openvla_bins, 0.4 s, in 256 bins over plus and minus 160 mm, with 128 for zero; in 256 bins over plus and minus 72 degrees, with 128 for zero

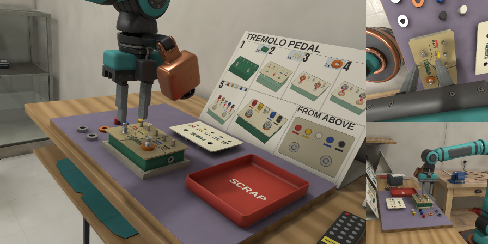R -99 -16 621, -11 93 34, 76 -14 63, 37. Camera 312, 11 -93 -34

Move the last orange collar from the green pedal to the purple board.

148 144 103 128 128 128 85
